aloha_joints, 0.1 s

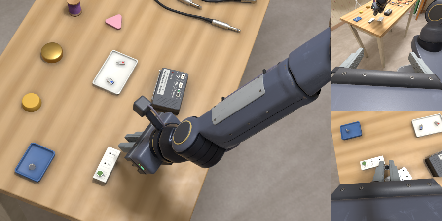R joints 54 13 18 120 76 -28 107, 376 -533 59, 34 -53 -78, -84 -54 0, 12. L joints -5 20 -1 104 45 73 58, 392 31 227, -18 -87 -46, -96 25 -9, 110. Torso joints 436. Camera 552 -111 1045, -24 -41 -88, -91 41 6
[-0.083, 0.344, -0.013, 1.824, 0.783, 1.269, 1.011, 1.00, 0.943, 0.232, 0.323, 2.100, 1.328, -0.490, 1.860, 0.11, 0.436]

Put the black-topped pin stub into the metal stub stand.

[-0.083, 0.345, -0.013, 1.823, 0.783, 1.268, 1.011, 1.00, 0.979, 0.176, 0.311, 2.215, 1.188, -0.474, 2.012, 0.08, 0.436]
